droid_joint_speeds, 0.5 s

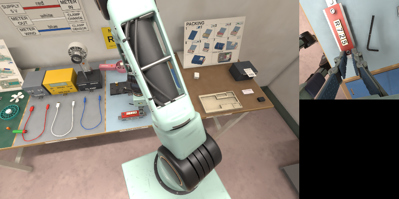R joints -16 38 -14 132 40 13 71, 375 15 54, 1 -1 -100, 97 -26 1, 15. Torso joints 430. Base. Camera -14 111 754, 52 -19 -83, -35 -94 0

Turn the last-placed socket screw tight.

[0.22, -0.02, 0.25, -0.03, -0.73, -0.05, -1.03, 0.89, 0.000, 0.000, 0.000, 0.000]
